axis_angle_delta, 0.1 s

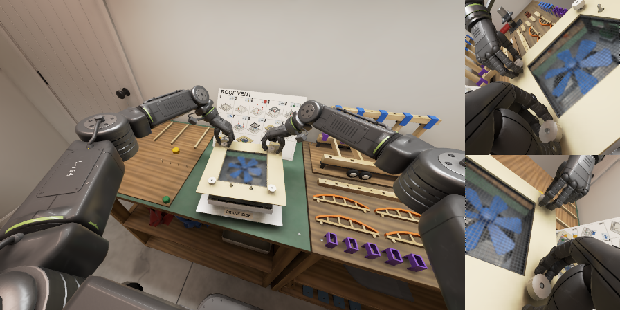R 622 -6 145, 0 0 -100, 26 97 0, 35, tips 13 15 104, 20 62 105, 5 62 105, -8 34 54, -18 33 49. L 607 187 147, -1 0 -100, -6 100 0, 18, tips 14 -23 104, 21 -58 106, 3 -51 104, -8 -36 47, -18 -35 43. Base. Camera 129 23 545, 71 19 -68, 26 -97 0

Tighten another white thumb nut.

right position: 0.1 -0.1 -1.7; rotation: 0.53 0.84 -0.12 0.3; gripper: 3.4; thumb: 0.0 0.1 0.0; index: 0.0 0.1 0.0; middle: 0.0 0.1 0.1; ring: 0.0 0.0 0.0; little: 0.1 0.0 -0.1
left position: 0.3 0.0 -0.1; rotation: -0.04 0.04 1.00 1.5; gripper: 2.1; thumb: -0.1 0.1 0.0; index: -0.1 -0.2 0.0; middle: 0.0 -0.3 0.0; ring: 0.0 0.0 0.0; little: 0.0 0.0 0.0
base: 0.0 0.0 0.0
